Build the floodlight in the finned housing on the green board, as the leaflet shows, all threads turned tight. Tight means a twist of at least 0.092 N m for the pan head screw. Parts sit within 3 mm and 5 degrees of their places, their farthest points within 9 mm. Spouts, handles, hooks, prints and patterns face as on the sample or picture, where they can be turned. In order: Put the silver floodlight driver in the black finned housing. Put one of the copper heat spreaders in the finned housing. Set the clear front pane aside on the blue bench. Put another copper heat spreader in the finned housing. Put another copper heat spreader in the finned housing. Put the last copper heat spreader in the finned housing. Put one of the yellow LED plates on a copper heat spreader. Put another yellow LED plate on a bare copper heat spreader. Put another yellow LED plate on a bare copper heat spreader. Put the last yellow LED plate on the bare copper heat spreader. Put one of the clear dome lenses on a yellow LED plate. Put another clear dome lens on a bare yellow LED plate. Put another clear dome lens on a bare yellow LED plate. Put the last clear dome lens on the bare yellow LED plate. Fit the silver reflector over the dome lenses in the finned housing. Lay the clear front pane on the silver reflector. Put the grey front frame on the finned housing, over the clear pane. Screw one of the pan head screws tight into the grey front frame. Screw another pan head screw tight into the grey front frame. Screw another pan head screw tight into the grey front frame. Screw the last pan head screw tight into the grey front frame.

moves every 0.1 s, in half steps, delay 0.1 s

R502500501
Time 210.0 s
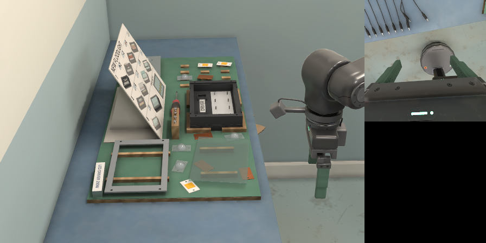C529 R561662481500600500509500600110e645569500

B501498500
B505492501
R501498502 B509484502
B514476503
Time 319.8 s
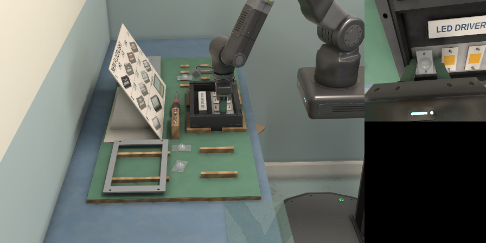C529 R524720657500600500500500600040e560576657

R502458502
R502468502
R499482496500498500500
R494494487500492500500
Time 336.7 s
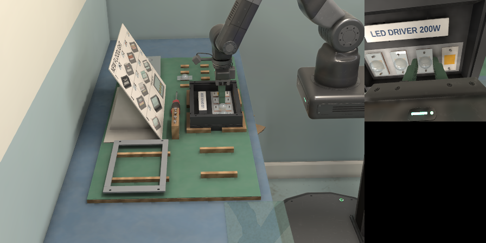C529 R524720685500600500500500600033e556575675

hold
hold
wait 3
R502478502
R500458502
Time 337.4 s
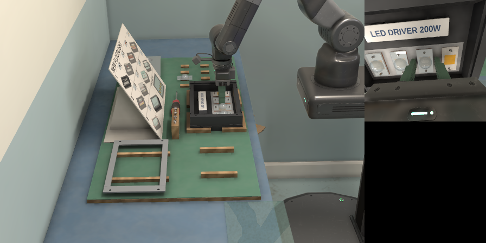C529 R524720685500600500500500600040e556575675

R499456506
R494468513
R485482529
R474494549500500500505
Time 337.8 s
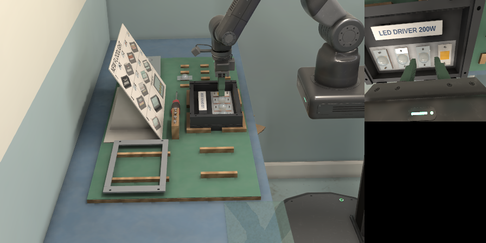C529 R523712686500600500500500600040e562570677

R462500572
R451500590
R443500605
R439498614
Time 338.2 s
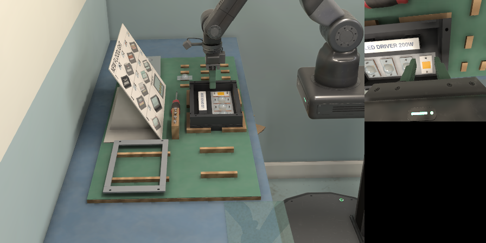C529 R515711701500600500500500600045e558572686

R438498619
R439500616502500502500
R443500603
R451498590
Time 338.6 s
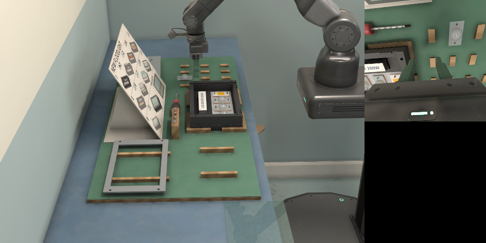C529 R501711727500600500500500600045e551579701

R463502569
R474508549
R484512527
R494514511
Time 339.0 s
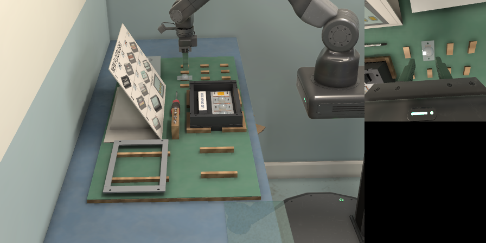C529 R492712743500600500500500600045e546586710

hold
hold
R502498498
hold
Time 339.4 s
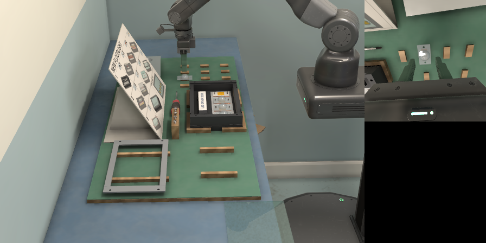C529 R491714745500600500500500600045e545587712

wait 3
R502498498
hold
hold
R502518498
R503536495
R503542495
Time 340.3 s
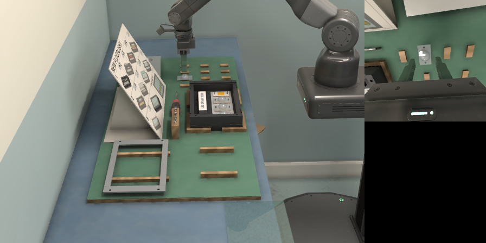C529 R491716745500600500500500600045e544588712

R502536498
R502524500
R502512500
hold
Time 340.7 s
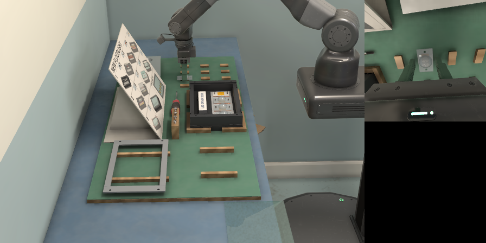C529 R491724744500600500500500600045e540593713

hold
R502498498500500500484
hold
hold
hold
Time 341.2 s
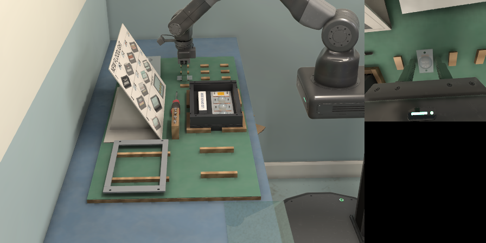C529 R491725744500600500500500600041e540594713

hold
hold
R502498500500500500495
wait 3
R502480498
R502458498
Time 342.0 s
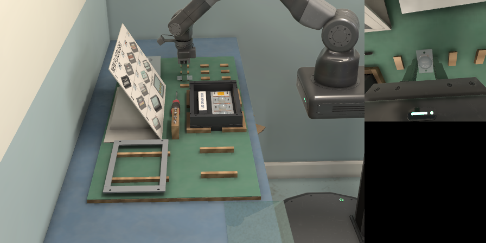C529 R491725744500600500500500600033e540594713

R505436493
R512428486
R523448472
R534476453
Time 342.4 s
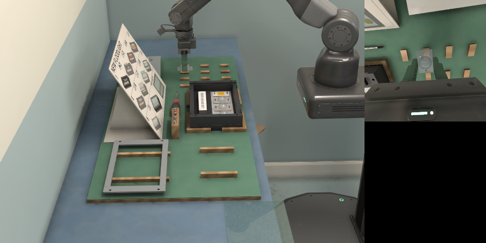C529 R492713743500600500500500600033e546585710

R547492433
R562496414
R572498400
R577498395
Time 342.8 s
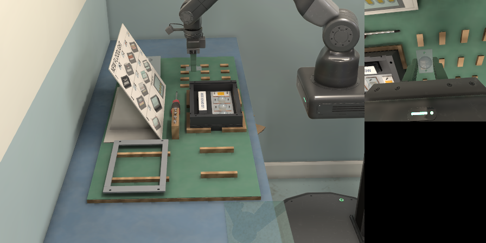C529 R502710729500600500500500600033e552577702

R574498400
R567498409
R554500428
R541502446
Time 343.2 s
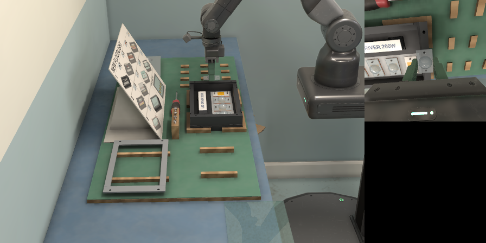C529 R518709707500600501500499600033e560570689

R525508467
R513518483
R507530493
R502532498
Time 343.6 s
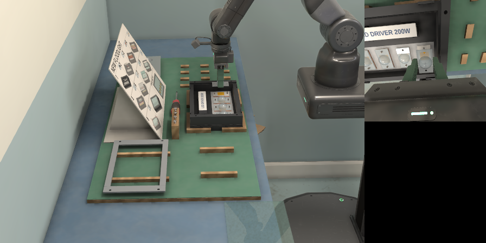C529 R524712699500600500500500600033e561570684

R500520500
hold
hold
hold
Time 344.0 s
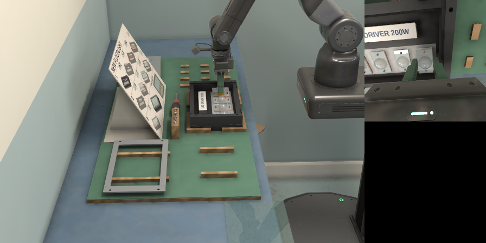C529 R524716698500600500500500600033e557572684

hold
hold
R502500502
hold
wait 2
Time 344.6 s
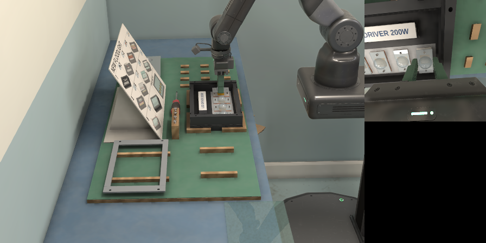C529 R524716699500600500500500600033e557573684

R502506500500500498500
R504512499
R502516500500500498500
R502514500
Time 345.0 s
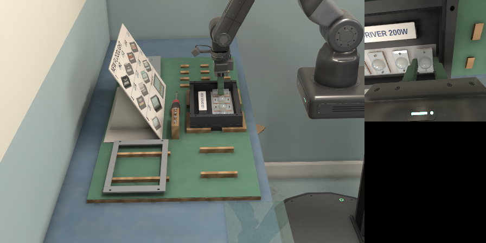C529 R524718699501600500500500600033e556574684

hold
hold
R502500500
hold
R502500500500500500510
R502500500500500500507
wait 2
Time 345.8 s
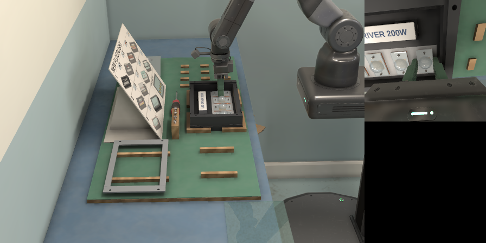C529 R524720699502600500500500600033e554575684

hold
hold
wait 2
R502482500
R502464502
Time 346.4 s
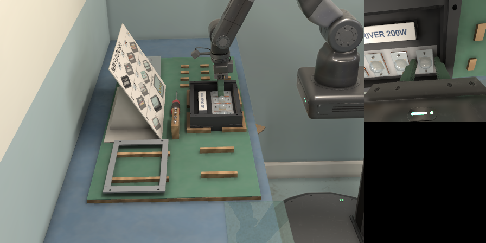C529 R524720698502600500500500600040e554575684

R502452502
R499452504
R488470512
R474490527
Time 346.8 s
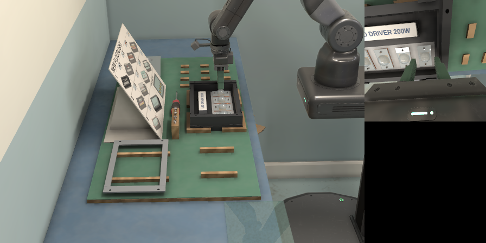C529 R524711699502600500500500600040e562569685

R455500544
R439502557500500500494
R426502574
R414500586500498502500
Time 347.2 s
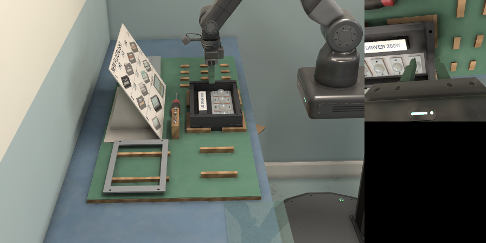C529 R514710708502600500499500600040e558572690

R406500592
R404500592500498502500
R405502594
R407502594
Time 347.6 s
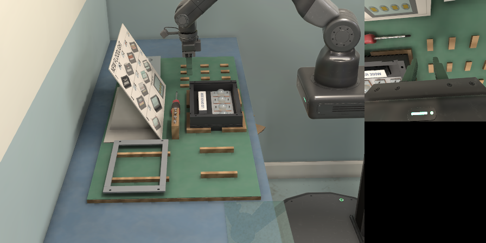C529 R493710728501600499498501600034e548582702

R404500592502498502500
R404500592
R410500587501498504500
R417500582
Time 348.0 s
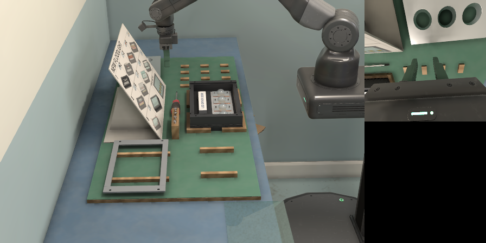C529 R472711749501600500497500600034e537597713

R431500567
R444500550
R463498533
R479498520
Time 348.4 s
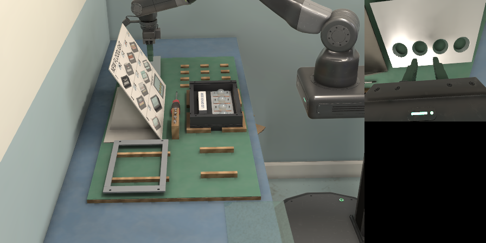C529 R456712764500600499496501600034e529615721

R491496508
hold
hold
hold
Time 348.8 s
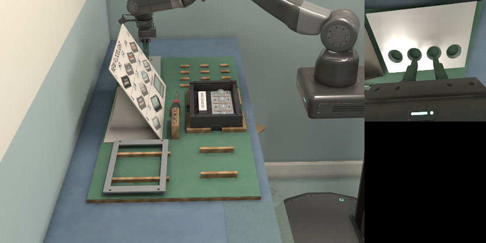C529 R453711767500600500496500600034e528620723

hold
hold
R501496496
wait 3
R502518498
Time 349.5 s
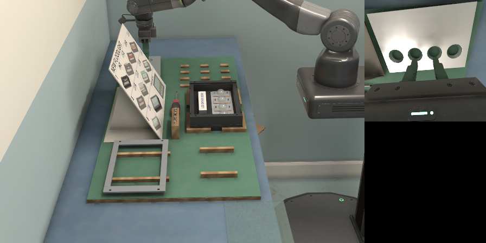C529 R453711767500600500496500600034e528619722

R502538498
R501546496500498500500
R501544496
R502538498
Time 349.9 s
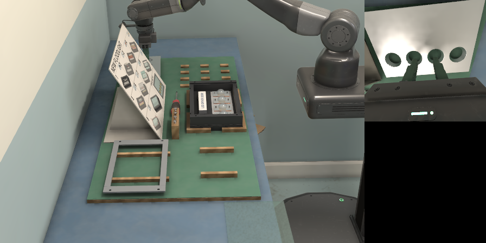C529 R453718767500600500496500600034e527623723

R502530498
R502518498
R502510498
hold
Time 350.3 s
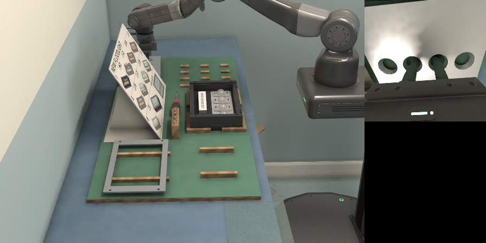C529 R453725766500600500496500600034e525627723

hold
R502498498500500500486
hold
hold
hold
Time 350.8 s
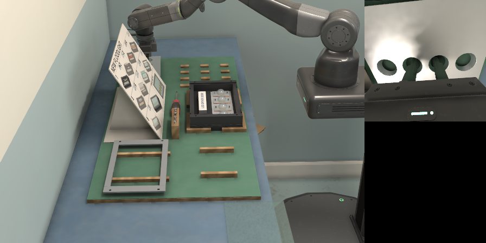C529 R453726766500600500496500600034e525628723

hold
hold
R502496500502500500494
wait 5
R504498499
hold
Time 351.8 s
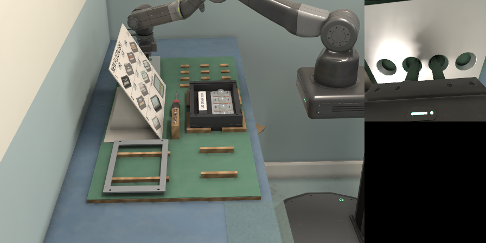C529 R453726766500600500496500600026e525628723

hold
hold
R502478498
R502454498
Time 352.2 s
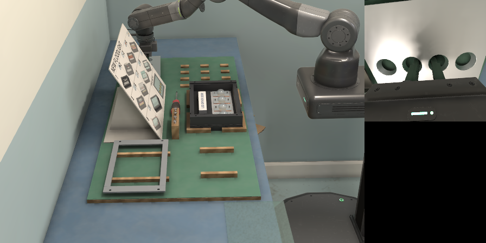C529 R453726767500600500496500600026e525628723

R504422499
R510404500
R525420502
R543454505
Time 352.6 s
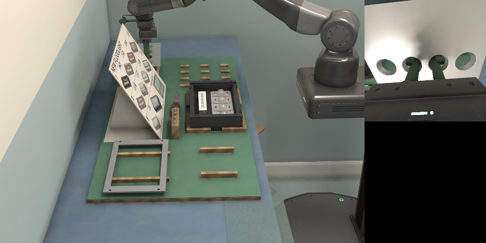C529 R454709767500600500496500600026e528619722

R568480506
R590490506500502498500
R611494499
R625496486
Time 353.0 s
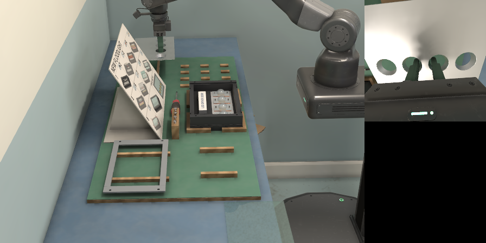C529 R471706768501600500497500600026e536604723

R631496469500500498500
R627498451
R615498429500502498500
R604498411499502496500
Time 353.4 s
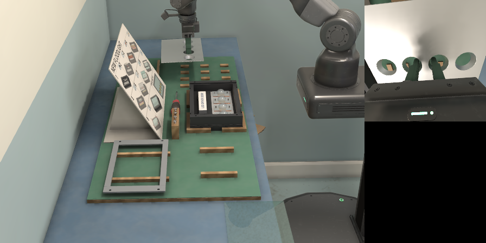C529 R499706760501600500497500600026e550585720

R587498395
R573498386
R557496376500500498500
R547496372500502498500
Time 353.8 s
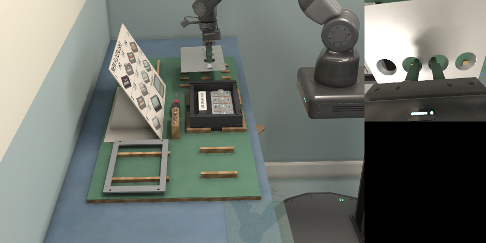C529 R517706737503600500498500600026e560573708

R534498368
R525498366500500498500
R519498365
R513498368498502498500
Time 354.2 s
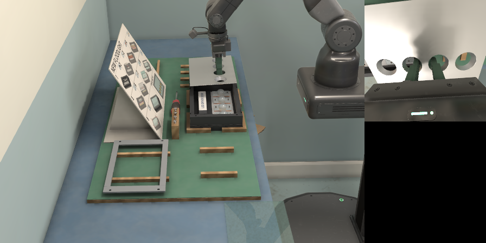C529 R524706708504600501498499600026e564568692

R505498381498502498500
R500500398498500498500
R498506421
R499514445
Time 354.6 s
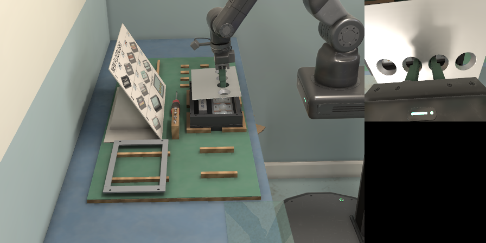C529 R525706684506600501499499600026e567566677

R499524470
R500530486
R499520496
hold
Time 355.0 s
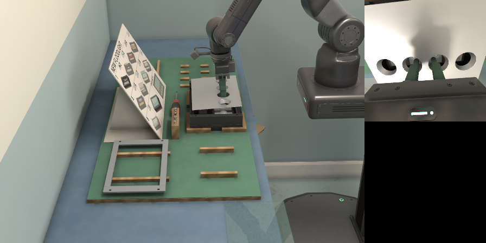C529 R525712678506600500499500600026e563570672

hold
hold
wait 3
R500500502
hold
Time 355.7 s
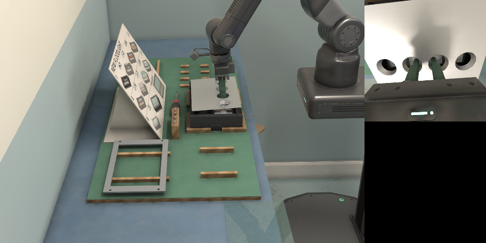C529 R525712678506600500499500600026e562570672

hold
hold
R504500499500502500500
R506504499
R504508499
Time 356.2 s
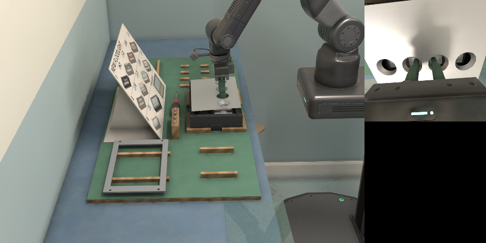C529 R525712678506600500500500600026e562571672

R502510500
R500508500500500500500
R500504502
R500502502
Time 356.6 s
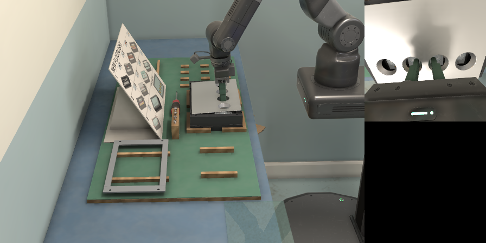C529 R525715678506600500500500600026e560572671

R500502500
hold
R502500500
hold
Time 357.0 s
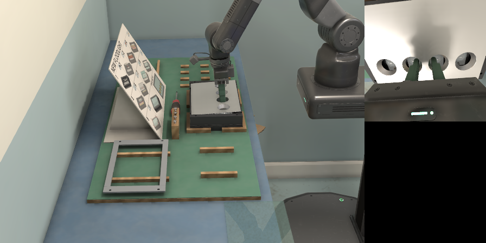C529 R524716678507600500500500600026e559573671

R502498502
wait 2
R502500500500500500510
R502500500500500500504
hold
